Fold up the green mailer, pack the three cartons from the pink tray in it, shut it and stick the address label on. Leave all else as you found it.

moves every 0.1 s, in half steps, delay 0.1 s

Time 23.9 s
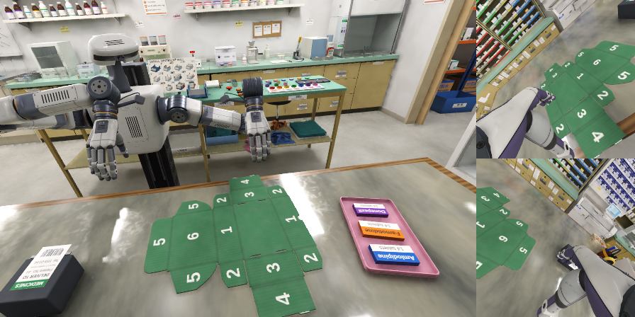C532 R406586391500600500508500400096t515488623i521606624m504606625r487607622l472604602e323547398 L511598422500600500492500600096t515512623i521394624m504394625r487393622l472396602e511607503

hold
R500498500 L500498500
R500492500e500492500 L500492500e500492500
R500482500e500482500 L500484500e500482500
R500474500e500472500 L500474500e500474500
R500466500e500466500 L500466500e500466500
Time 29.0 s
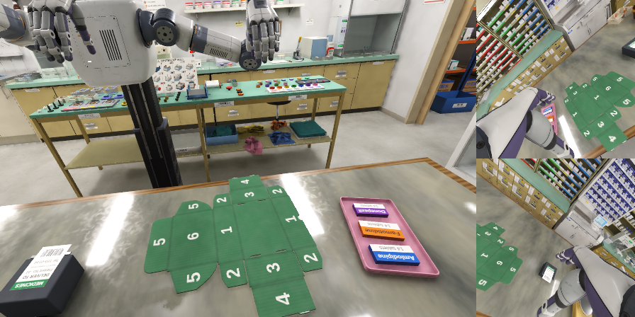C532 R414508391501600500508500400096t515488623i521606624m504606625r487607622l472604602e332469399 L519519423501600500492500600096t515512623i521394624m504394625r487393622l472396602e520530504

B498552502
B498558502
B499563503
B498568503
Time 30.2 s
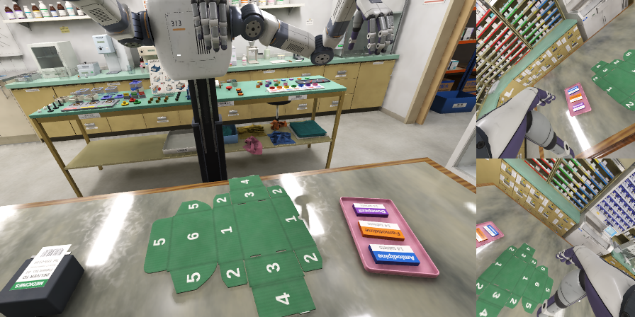C532 R497509401500600500511500401096t515488623i521606624m504606625r487607622l472604602e412469407 L600520435500600500490500599096t515512623i521394624m504394625r487393622l472396602e598530516

B500540502
B500530501
B500520500
B500510500
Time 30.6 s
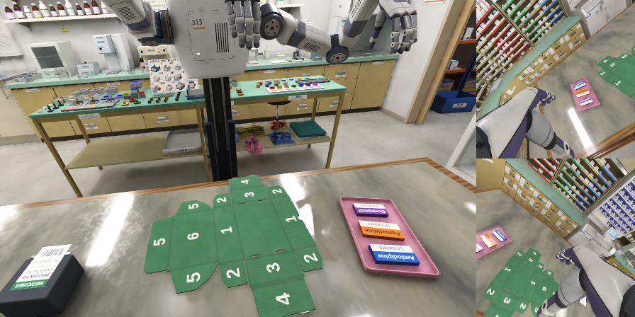C532 R510508403500600500511500401096t515488623i521606624m504606625r487607622l472604602e426469408 L614520437500600500489500599096t515512623i521394624m504394625r487393622l472396602e611530518

hold
hold
hold
hold
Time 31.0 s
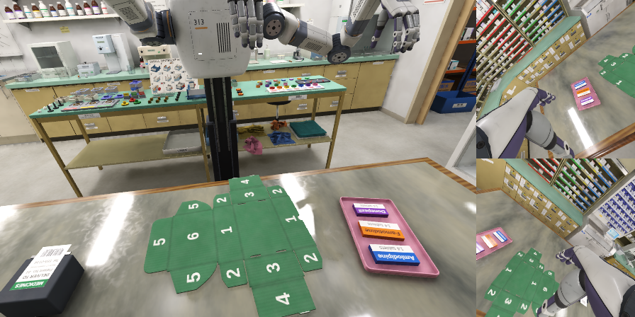C532 R510508403500600500511500401096t515488623i521606624m504606625r487607622l472604602e427469408 L614520437500600500489500599096t515512623i521394624m504394625r487393622l472396602e612530518

hold
hold
hold
hold
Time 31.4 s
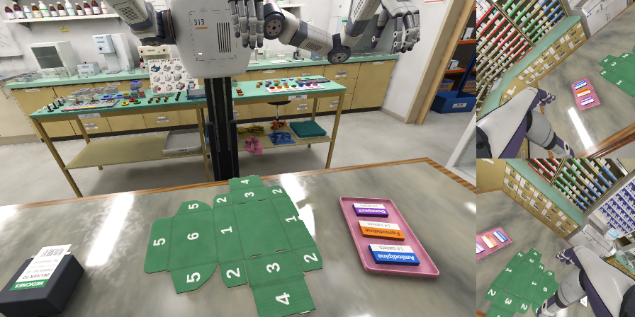C532 R511508403500600500511500401096t515488623i521606624m504606625r487607622l472604602e427469408 L614520437500600500489500599096t515512623i521394624m504394625r487393622l472396602e612530518

hold
Lm500503500
Li498500500m500520498r500513502l500503502
Li496500500m500547483r501546492l502524507
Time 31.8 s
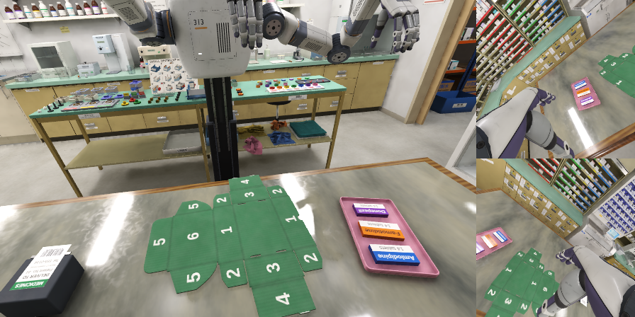C532 R510508403500600500511500401096t515488623i521606624m504606625r487607622l472604602e427469408 L614520437500600500489500599096t515512623i521394624m504400625r487396622l472396603e612530518

Li495500500m502556459r502561468l506556494
Lm502540454r502551450l507561465
Li498500500m502516466r501521456l504539454
Lr501505475l502511464
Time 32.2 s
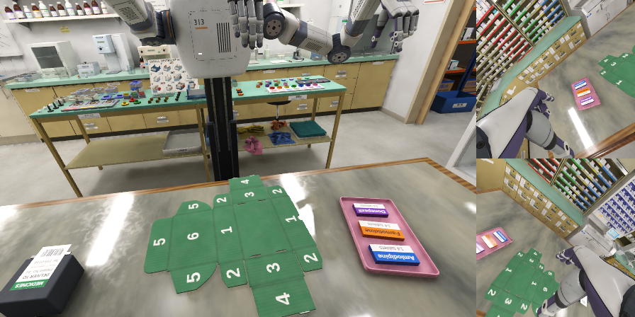C532 R510508403500600500511500401096t515488623i521606624m504606625r487607622l472604602e427469408 L614520437500600500489500599071t515512623i516396624m506456579r490460577l479462576e612530518

Ll500500487
Lr501500496
Rm500497500 Lr500500498l501500498
Ri498500500m500480498r500487501l500497502 Lr500500498
Ri496500500m501453483r500460494l502476507
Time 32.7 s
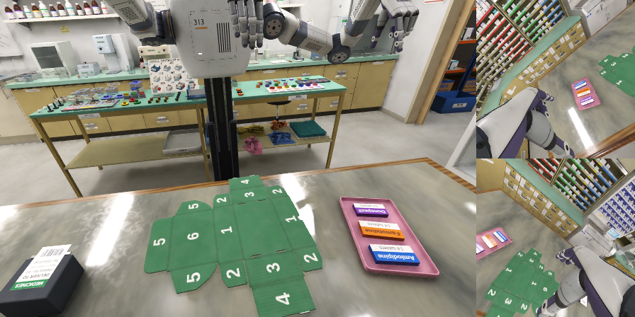C532 R510508403500600500511500401096t515488623i521606624m504604625r487606622l472604602e427469408 L614520437500600500489500599072t515512623i516395624m506456575r490460567l479462562e612530518

Ri495500500m502444459r502439468l506444494
Rm502460454r503448451l507439465 Ll500499499
Ri498500500m501483466r502474452l504461454
Rr501495473l502489464
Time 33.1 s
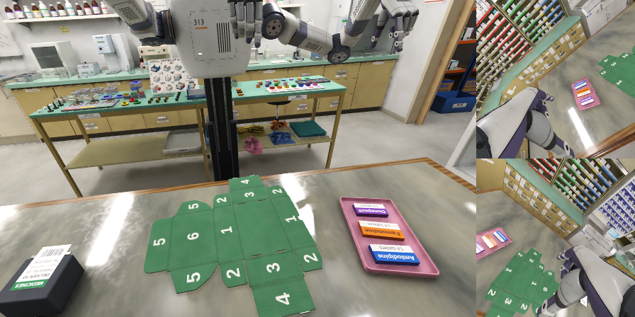C532 R510508403500600500511500401072t515488623i516604624m506545583r490541584l478541585e427469408 L614520437500600500489500599072t515512623i516395624m506456575r490460566l479461560e612530518

Rl500500488
Rr500500498l501500498
R501502501501500499500r500500499l501500498
R506508506506500497500l501500498
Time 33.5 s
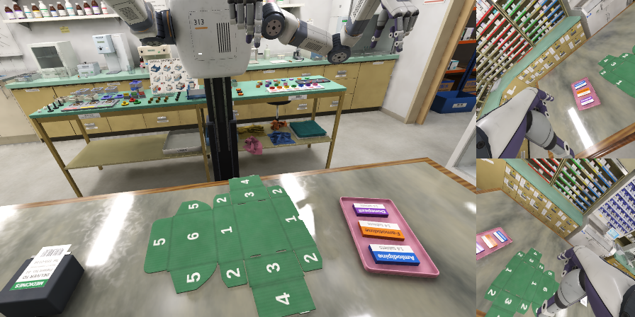C532 R510508403500600500511500401071t515488623i516605624m506543575r490540567l479538563e427469408 L614520437500600500489500599072t515512623i516395624m506456575r490460566l479461560e612530518

R512518511513500493500
R520530519521498487500l500500499e500524492
R528540529529498481500e495536487
R533546540539500477500e494544486
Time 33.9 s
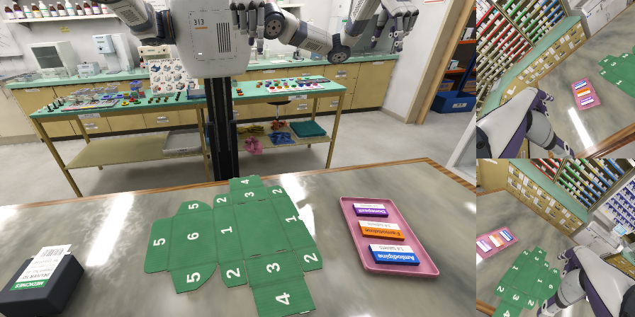C532 R513513406506599510512509401071t515488623i516605624m506543575r490540566l479538561e427474406 L614520437500600500489500599072t515512623i516395624m506456575r490460566l479461560e612530518

R539550551548502473500l500501499e494558483
R547550561557506469500e494568483
R551546571567510465500e495576485
R553534578576514462500e488588486
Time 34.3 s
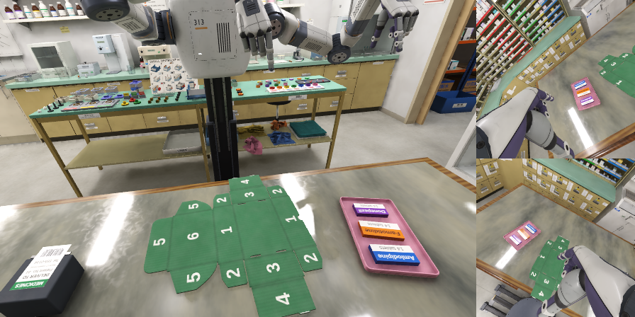C532 R521521416523590537514534407071t515488623i516605624m506543575r490540566l479539560e426482404 L614520437500600500489500599072t515512623i516395624m506456575r490460566l479461560e612530518

R554520582585518460500e490598490
R554506579592524461500e490608496
R552488570602530462500e489614503
R551472554611534465500e485618510
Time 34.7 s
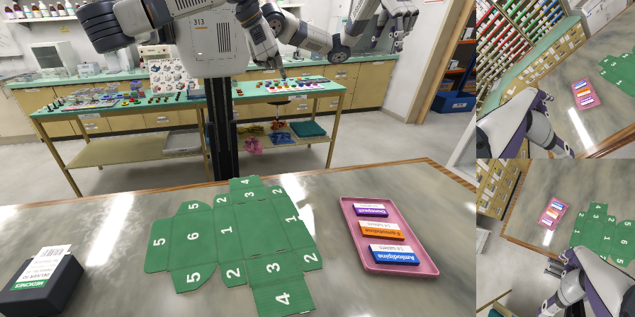C532 R535523435552542575520579442071t515488623i516605624m506543575r490540566l478539560e424506402 L614520437500600500489500599072t515512623i516395624m506456575r490460566l479461560e612529518

R547462531618538469500e485620519
R541456503625542473500e484624529
R532460475631546476500e481628540
R523472444634546481500e477626550
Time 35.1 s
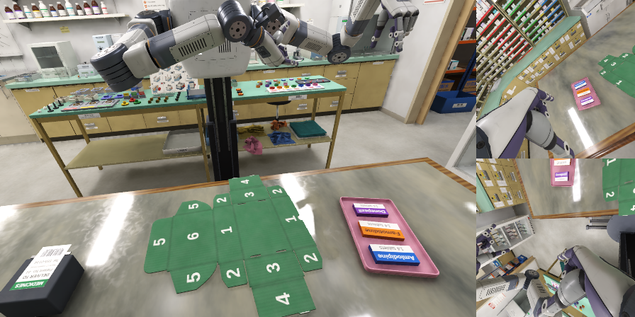C532 R544513439573469561532594509071t515488623i516605624m506543575r490540566l478539560e421529407 L614520437500600500489500599072t515512623i516395624m506456575r490460566l479461560e612530518

R512492418640546487500e479622560
R502522400643546493500e479616568
R493558391650544497500e478612578
R485594394651540498500e479604585
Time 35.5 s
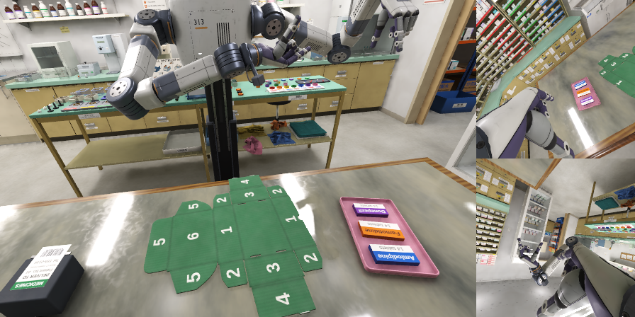C532 R547512420577438487552551569071t515488623i516605624m506543575r490540566l478539560e417552420 L614520437500600500489500599072t515512623i516395624m506456575r490460566l479461560e612530518

R477628403654538501500
R467654419653538502500
R456670433649538501500
R444676446641542500500
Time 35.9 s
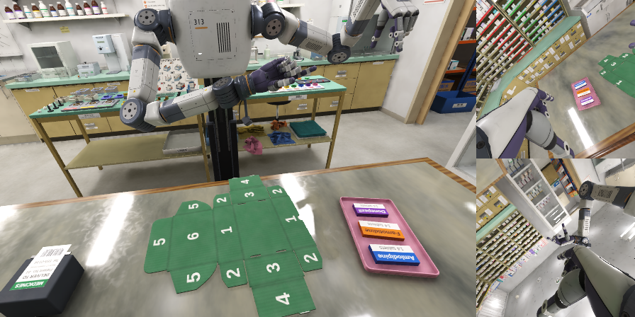C532 R541539399564488424571474565071t515488623i516605624m506543575r490540566l478539560e413568437 L614520437500600500489500599072t515512623i516395624m506456575r490460566l479461560e612530518

R433674460632542501500
R429666479619540503500
R429652499605536503500e483534573
R435638516592534505500e487530571
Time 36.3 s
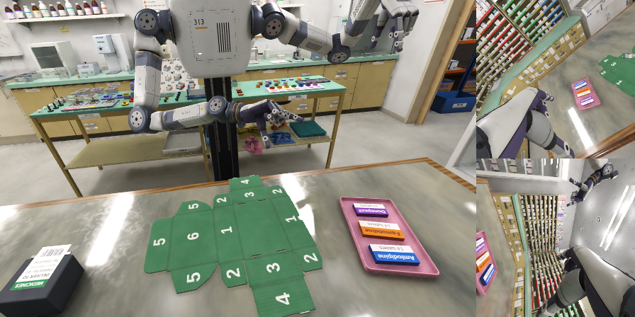C532 R527575393543556429581442503071t515488623i516605624m506543575r490540566l478539560e409577452 L614520437500600500489500599072t515512623i516395624m506456575r490460566l479461560e612530518

R443618531581528505500e490524562
R450598538569522506500e490516551
R457580539560518504500e491512541
R465562536545514505500e494508533
